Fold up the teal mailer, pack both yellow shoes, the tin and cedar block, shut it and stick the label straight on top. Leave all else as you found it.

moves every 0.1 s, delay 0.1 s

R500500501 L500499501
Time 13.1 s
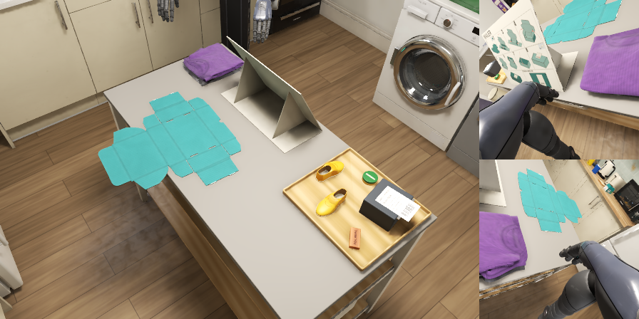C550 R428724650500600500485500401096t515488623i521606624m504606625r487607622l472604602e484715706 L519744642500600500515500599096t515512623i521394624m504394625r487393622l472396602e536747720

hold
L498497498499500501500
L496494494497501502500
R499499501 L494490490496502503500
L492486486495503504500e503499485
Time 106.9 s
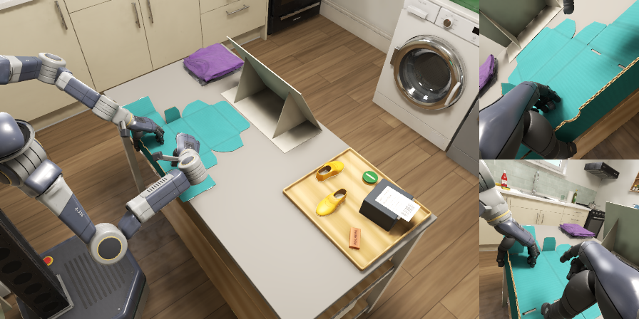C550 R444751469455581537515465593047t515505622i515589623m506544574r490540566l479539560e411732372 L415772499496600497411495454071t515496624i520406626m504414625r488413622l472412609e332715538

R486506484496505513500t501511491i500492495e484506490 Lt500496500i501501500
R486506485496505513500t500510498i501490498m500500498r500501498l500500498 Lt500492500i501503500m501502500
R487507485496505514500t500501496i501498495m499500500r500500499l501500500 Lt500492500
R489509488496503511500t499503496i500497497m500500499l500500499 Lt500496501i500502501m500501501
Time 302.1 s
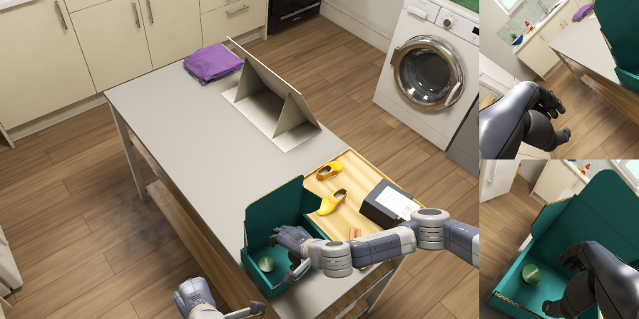C550 R536749377491599512443486581066t515506624i522587626m504587625r487588622l472590609e627722379 L477729334493598516541517410025t515473624i521433626m504434625r488433622l473431609e494683224

R571493519e570511496
R571493518e571507490
R569492516e572497489
R567492516e573486487
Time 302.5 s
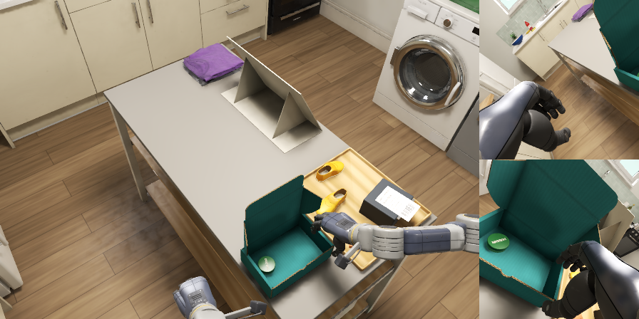C550 R566745385491599511443485581066t515506624i522587626m504587625r487588622l472590609e658724376 L478729334493599516541517410025t515473624i521433626m504434625r488433622l473431609e494683224

R548493533499500498500e555480493
R522495555498499497500e527478506
R505497570497499497500e506477517
R499497574497499498500e497476522
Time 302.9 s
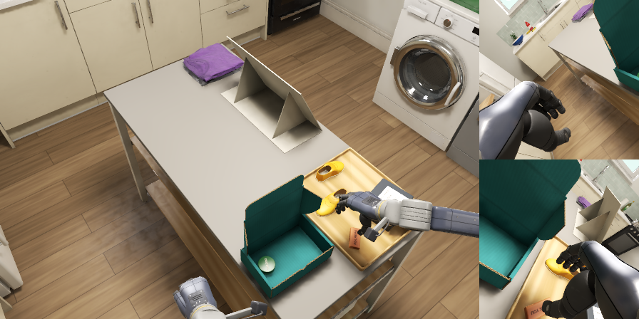C550 R578743407494599509442490581066t515506624i522587626m504587625r487588622l472590609e673715377 L478729334493598516541517410025t515473624i521433626m504434625r488433622l473431609e494683224

R499496574497499498500e491476524
R500495573497499498500e486476524
R500496572498499499500e480476523
R499498572498499499500e474477522
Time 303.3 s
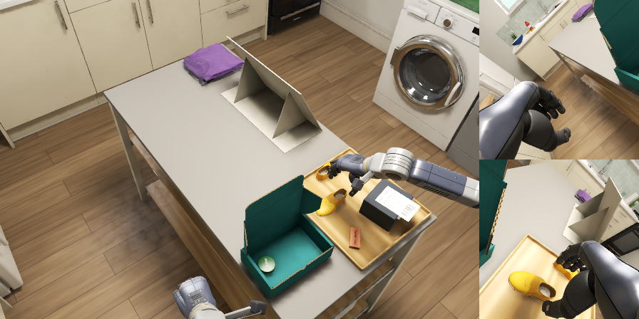C550 R577742438497600503440496580066t515506624i522587626m504587625r487588622l472590609e667704387 L478729334493599516541517410025t515473624i521433626m504434625r488433622l473431609e494683224

R499505568498499499500e469482519
R499513563499499499500
R500515548500500499500
R500508523500500499500
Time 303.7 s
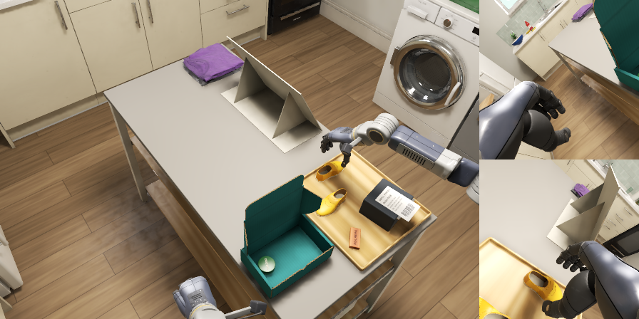C550 R576746465499600500439500579066t515506624i522587626m504587625r487588622l472590609e653698394 L477729335493599516541517410025t515473624i521433626m504434625r488433622l473431609e494683224

hold
hold
hold
hold
